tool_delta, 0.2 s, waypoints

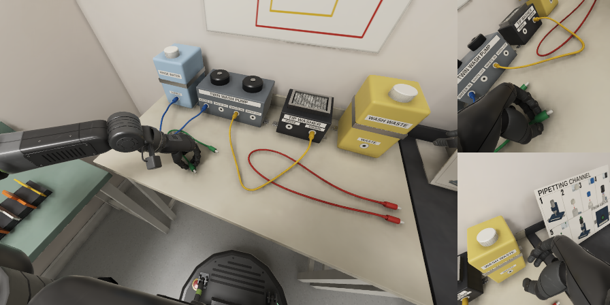R 442 270 225, -31 76 57, 93 13 34, 28, tips 15 25 125, 24 68 125, 6 69 125, -10 40 66, -22 39 59. L -139 467 306, 4 100 -5, -81 0 -59, 12, tips 15 -31 125, 24 -60 126, 6 -56 125, -10 -40 66, -22 -39 59. Base. Head 12 46. Camera 482, -2 80 60, 100 3 0

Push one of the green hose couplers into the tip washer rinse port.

R500500500t500500500i500500500m500500500r500500499l501500499 L500501504500500500488t501493498i500504499m500501499r500500500l500500500 B500500500
